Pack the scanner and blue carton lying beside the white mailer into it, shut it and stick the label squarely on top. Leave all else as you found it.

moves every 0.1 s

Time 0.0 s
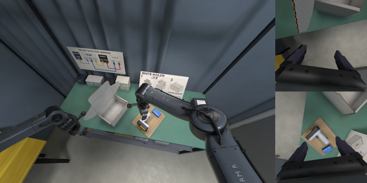C556 R508686326497600502469497595094e557586277 L407696293500600501585500447094e361596243

hold
R501500496 L503500501501500499500
R502500490 L508500502503501498500
R506500480 L518500505505502496500
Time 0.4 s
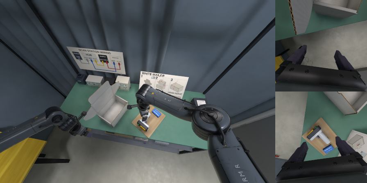C556 R509686323497600502469497595094e560586277 L409696294502600504584500446094e361596243

R508500467 L529500509508503493500
R511500456 L540500513511503491500
R512500448 L546498517513504491500
R513500444 L548496523513504491500
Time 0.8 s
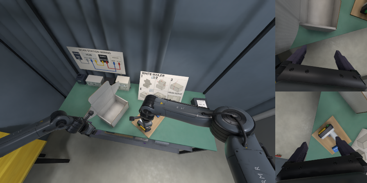C556 R514686302497600502470497595094e575586275 L428695301516597520581499442094e362599243

R513500444 L548494527513503490500
R512501447 L546492531512503491500
R510501453 L543492535510503493500
R508500465 L542492539508502495500
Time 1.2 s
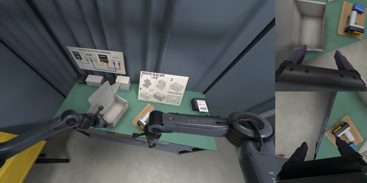C556 R519686280496600502470497595094e587587271 L447692315528590534578499438094e368608247

R506500478 L541493541505501497500
R503500488 L537494539503500498500
L532495535
L524497526
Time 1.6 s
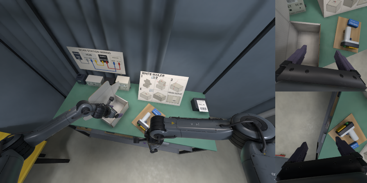C556 R520686276497600502470497595094e590588270 L463690332530587538578500437094e381617258

L515498517
L507499508
L502500502
hold
hold
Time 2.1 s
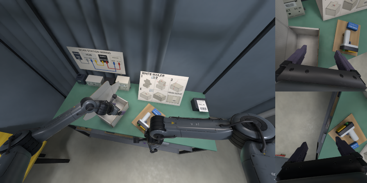C556 R520686276497600502470497595094e590588270 L466689335530587538578500438094e386619262

hold
B501498494
B504494479
B506490462
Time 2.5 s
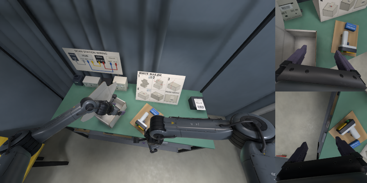C555 R520685278496600502469497595094e588586274 L465688337530587538579500438094e384617261

B507488453
B507488456
B505492469
B502497487
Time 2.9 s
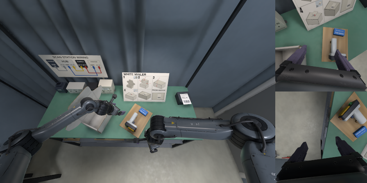C556 R520686276497600502471497596094e588588270 L467689337531587537577500436094e385619264

hold
hold
hold
hold
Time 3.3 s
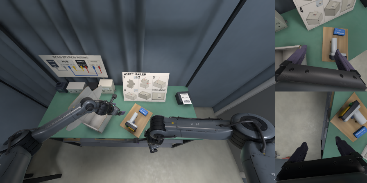C556 R515686272497600502470497595094e584588266 L461689331531587538578500437094e380619259

hold
L501500500
L506502500
L513506501
L525511501
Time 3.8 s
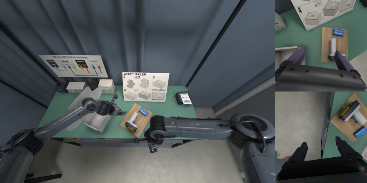C556 R515686272497600502470497595094e584588266 L464690332531587538578500437094e383620260

L537515501
L546519502500499500500
L551523503
L553525504
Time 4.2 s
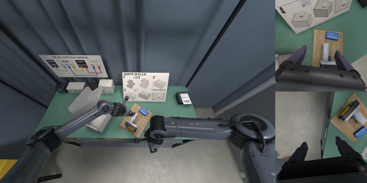C556 R515686272497600502470497595094e584588266 L483699333530588537578500437094e398627265

L550526505
L542527507
L532526508501499500500
L520520507
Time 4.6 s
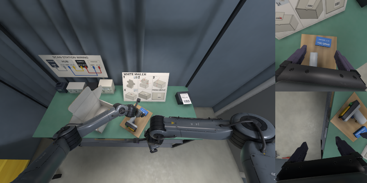C556 R515686272497600502470497595094e584588266 L502711336530587538578500438094e418631268

L510513504
L503506503500500500500
hold
hold
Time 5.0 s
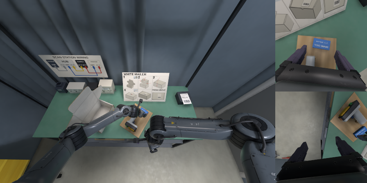C556 R515686272497600502470497595094e584588266 L505714337530587538578500438094e423631269

hold
hold
hold
L501504502
L503509504
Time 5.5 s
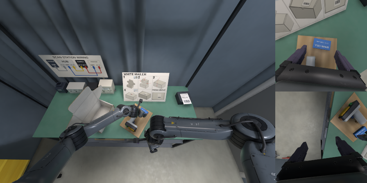C556 R515686272497600502470497595094e584588266 L505716337530588538579500438094e423631269

L506515506
L508521509
L509523510
L508522510
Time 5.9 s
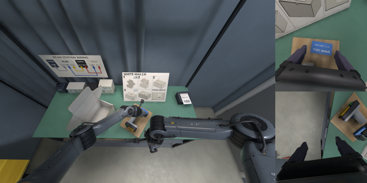C556 R515686272497600502470497595094e584588266 L509725341530588538578500438094e434631270

L506518508
L505514506
L503509504
L501505502
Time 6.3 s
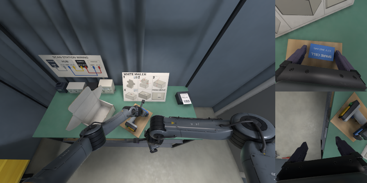C556 R515686272497600502470497595094e584588266 L511730344530587538578500438094e446629270

L500502501
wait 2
L500500500500500500460
L500500500500500500460
L500500500500500500460
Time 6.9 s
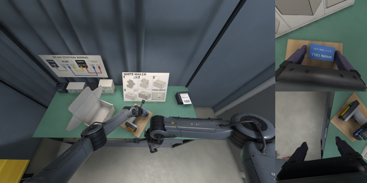C556 R515686272497600502470497595094e584588266 L511731344530587538578500438094e447629269

hold
L500500500500500500460
L500500500500500500460
L500500500500500500490
L500500500500500500490
L500500500500500500490
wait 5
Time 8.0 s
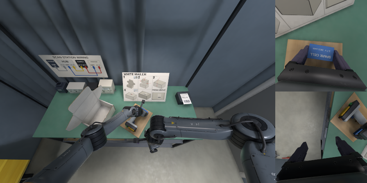C556 R515686272497600502470497595094e584588266 L511731344530587538578500438079e447629269

L500497500
L499492500
L499484500
L497476500
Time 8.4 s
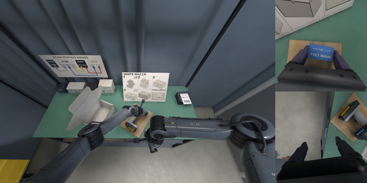C556 R515686272497600502470497595094e584588266 L510727344530587538578500438079e442629270

L489469501
L479466501e458500502
L466467501
L456472501
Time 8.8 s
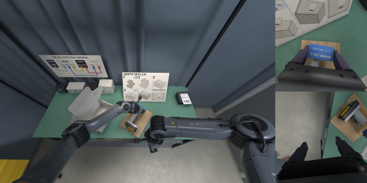C556 R519686276497600502471497596094e589588270 L506713349530587538578500438079e427629276

L449478503499499500500
L446482504499498500500
L444484505500496500500
L443486505500494500500
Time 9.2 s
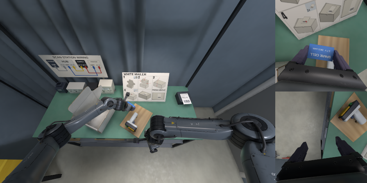C556 R515686272496600502470497595094e584588265 L478704346528587539581500441079e402625269

L444488505499493500500
L445488506500492500500e467491487
L444488505500491500500e468491485
L443490502500491500500
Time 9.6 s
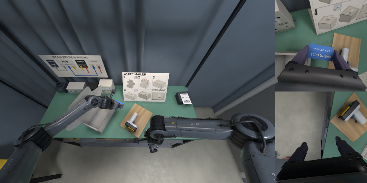C556 R519686276497600502471497596094e589588270 L457698353524588542587500451079e391621268

L443492501500493500500
L444496499500495500500
L451501499500496500500
L460505498
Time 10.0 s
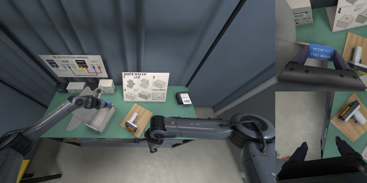C556 R515686272496600502470497595094e584588265 L428696348520588544591500459079e375615256

L473506499500499500500
L484506499
L494504500
hold
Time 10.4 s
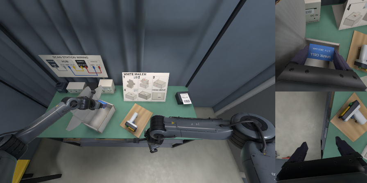C556 R515686272497600502470497595094e584588266 L420699347519588544592500460079e372613254

hold
hold
L500503500
L500508500
L500516500
